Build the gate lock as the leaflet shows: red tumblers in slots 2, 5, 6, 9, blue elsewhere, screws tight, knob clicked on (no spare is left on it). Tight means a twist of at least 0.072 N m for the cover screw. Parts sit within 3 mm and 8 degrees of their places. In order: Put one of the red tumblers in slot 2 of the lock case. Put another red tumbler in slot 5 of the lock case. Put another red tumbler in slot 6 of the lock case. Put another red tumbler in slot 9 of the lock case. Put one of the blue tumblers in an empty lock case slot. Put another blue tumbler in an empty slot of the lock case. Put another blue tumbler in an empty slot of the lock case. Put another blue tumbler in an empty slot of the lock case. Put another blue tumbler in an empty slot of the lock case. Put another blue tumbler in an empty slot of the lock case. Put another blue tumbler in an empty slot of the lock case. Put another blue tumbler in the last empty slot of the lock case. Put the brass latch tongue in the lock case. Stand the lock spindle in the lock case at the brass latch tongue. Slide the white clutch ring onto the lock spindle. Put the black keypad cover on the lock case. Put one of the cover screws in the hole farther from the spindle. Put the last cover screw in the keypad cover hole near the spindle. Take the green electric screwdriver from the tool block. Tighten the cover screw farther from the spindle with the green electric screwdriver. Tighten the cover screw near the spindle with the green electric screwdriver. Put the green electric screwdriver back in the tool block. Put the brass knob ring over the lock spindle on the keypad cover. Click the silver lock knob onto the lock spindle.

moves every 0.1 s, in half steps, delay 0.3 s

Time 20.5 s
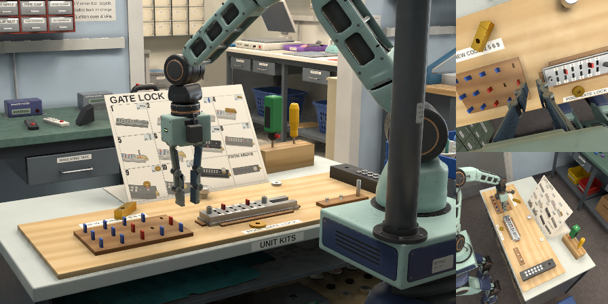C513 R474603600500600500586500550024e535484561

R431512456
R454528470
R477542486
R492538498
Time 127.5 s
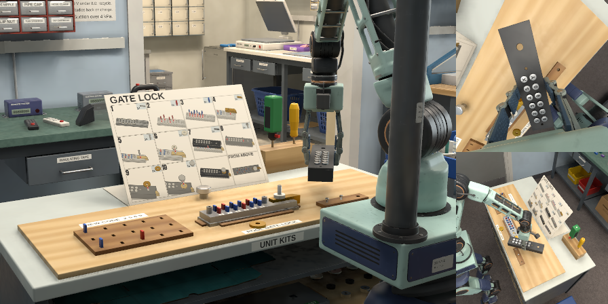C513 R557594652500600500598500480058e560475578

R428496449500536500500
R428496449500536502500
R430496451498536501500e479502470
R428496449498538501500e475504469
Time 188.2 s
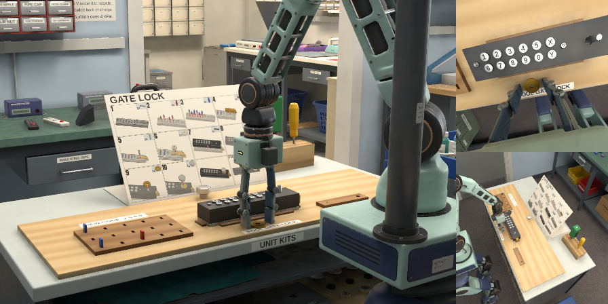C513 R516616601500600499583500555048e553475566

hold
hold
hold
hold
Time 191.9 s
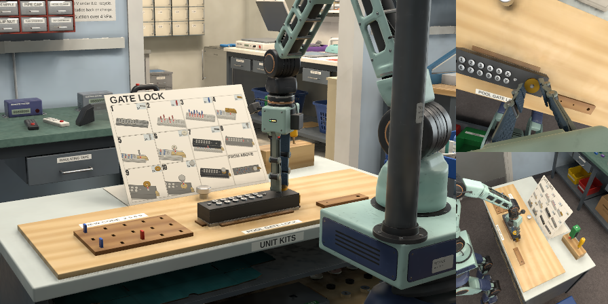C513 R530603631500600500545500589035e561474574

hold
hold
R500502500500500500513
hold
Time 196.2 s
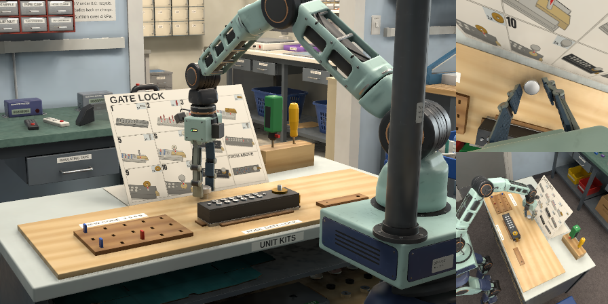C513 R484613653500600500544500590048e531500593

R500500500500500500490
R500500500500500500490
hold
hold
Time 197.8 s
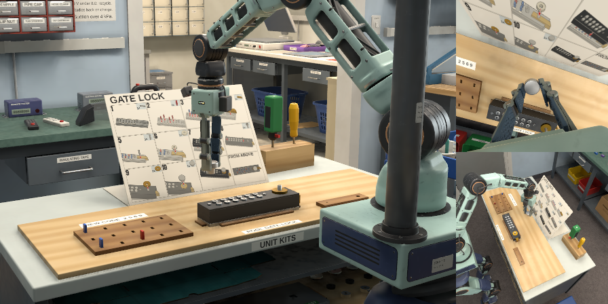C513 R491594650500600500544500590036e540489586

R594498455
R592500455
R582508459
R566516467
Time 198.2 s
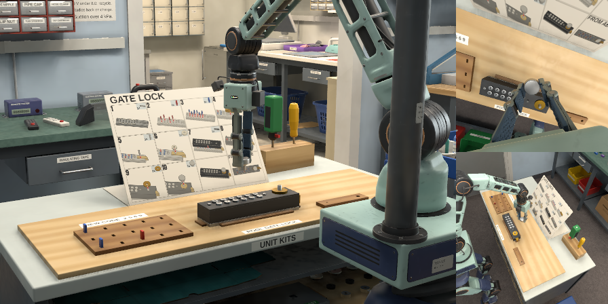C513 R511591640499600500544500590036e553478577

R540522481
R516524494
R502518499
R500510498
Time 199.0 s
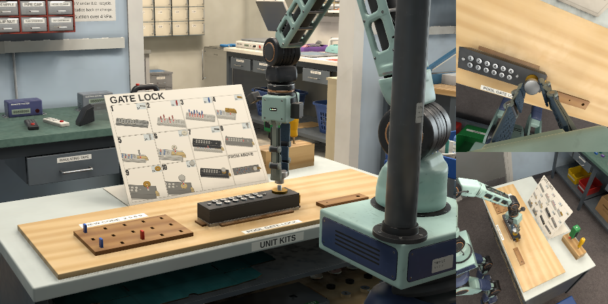C513 R530597631500600500544500590036e564472571

hold
R500500500
R502502500
R502506500
R500508500
R500510500
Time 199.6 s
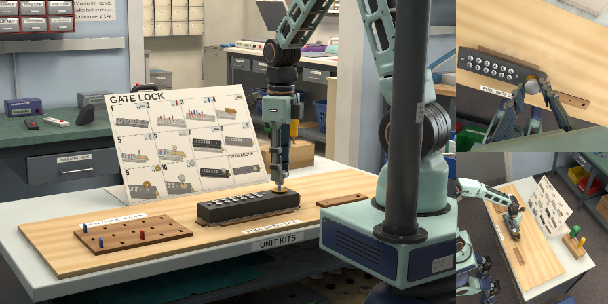C513 R531597631500600500544500590036e564472571

R500510500
R500510500
R500510500
R500510500
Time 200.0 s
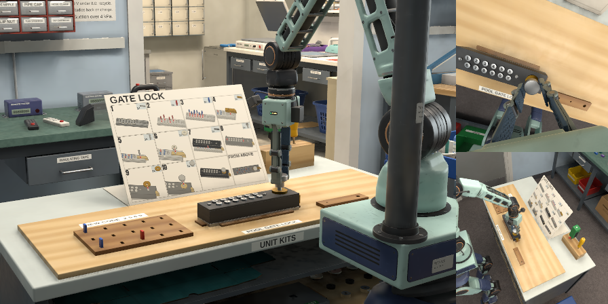C513 R531599631500600500544500590036e563473572

hold
R500500500
hold
hold
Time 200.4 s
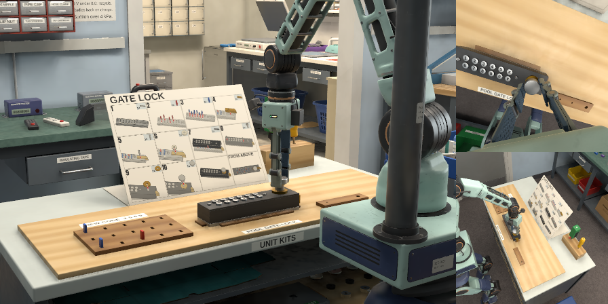C513 R531601631500600500544500590036e562473573

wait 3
R501504502
R501508502
R501510502
R502514500
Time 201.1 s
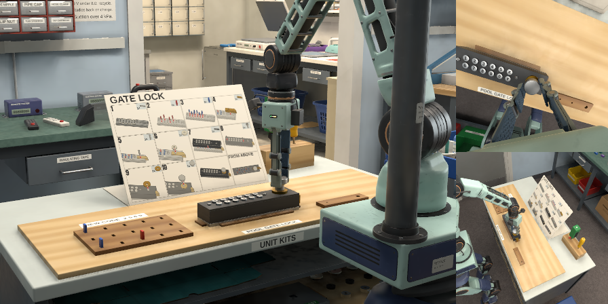C513 R530601631500600500544500590036e562473573

R502518500
R502522500
hold
R501518502
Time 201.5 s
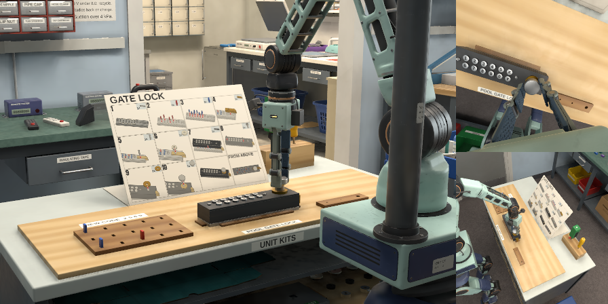C513 R530601631499600500544500590036e562473573

R501510502
R501502502
hold
R501500502
hold
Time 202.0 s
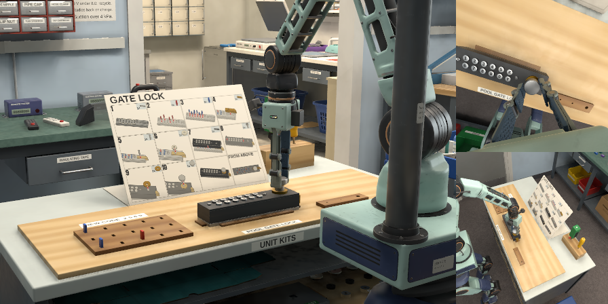C513 R530601631499600500544500590036e562473573

hold
R501498502
hold
R501496502
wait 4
R500500500
hold
hold
hold
R500500500500500500520
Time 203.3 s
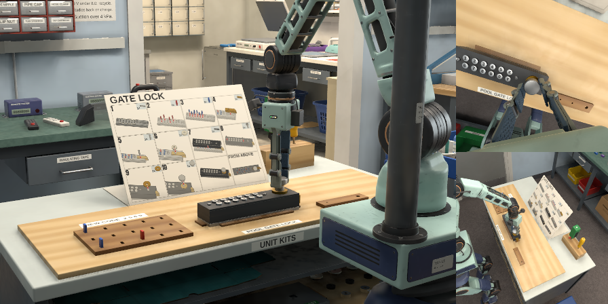C513 R530601631500600500544500590036e562473573

hold
hold
hold
hold
hold
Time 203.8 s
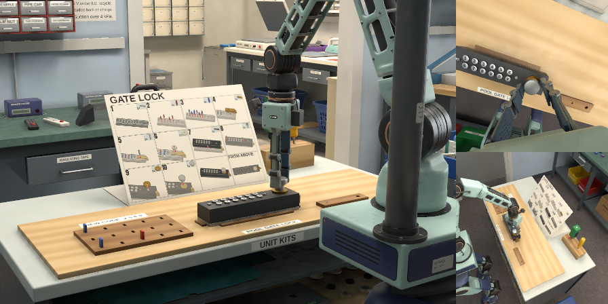C513 R530601631500600500544500590048e562473573

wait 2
R502482500
R502462500
R502442499
R506432491
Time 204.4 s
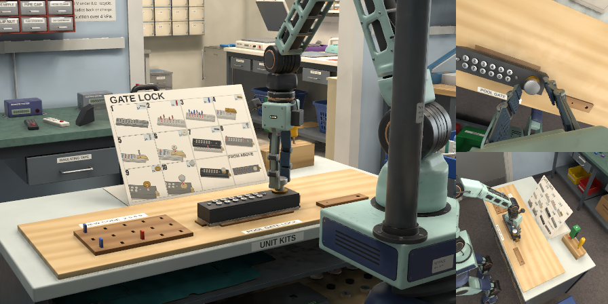C513 R530601631500600500544500590056e562473573

R515426475
R522426460
R526438455
R525454459
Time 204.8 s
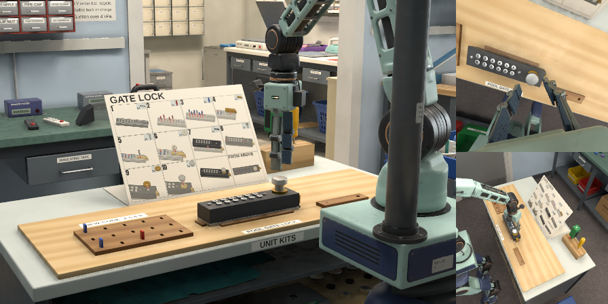C513 R532587629499600500544500590056e569470567

R518468468
R512480476
R505490489
hold
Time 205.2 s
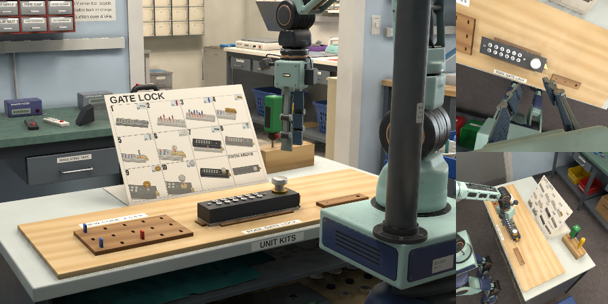C513 R537575620499600500544500590056e582467557

R500500500
hold
hold
hold
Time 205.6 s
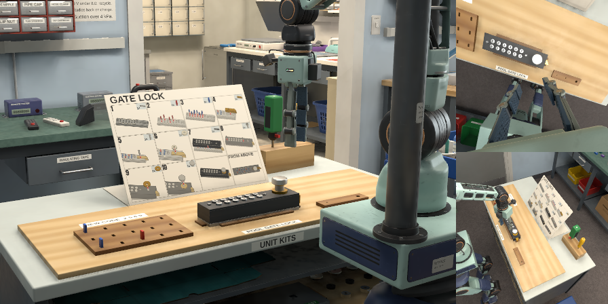C513 R538573618500600500544500590056e586467554

hold
hold
hold
hold
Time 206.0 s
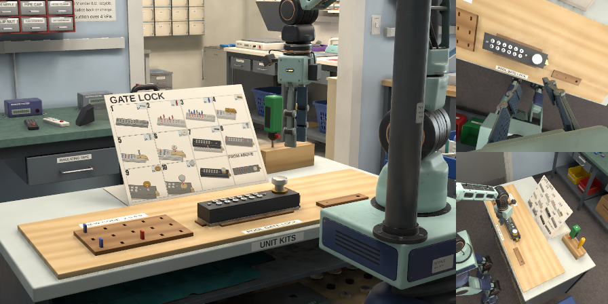C513 R538573618500600500544500590056e586467554

hold
hold
hold
hold
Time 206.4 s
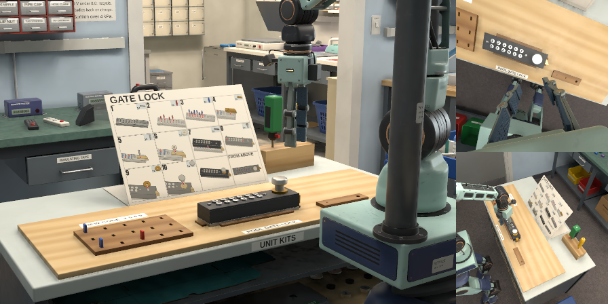C513 R538573618500600500544500590056e586467554

done
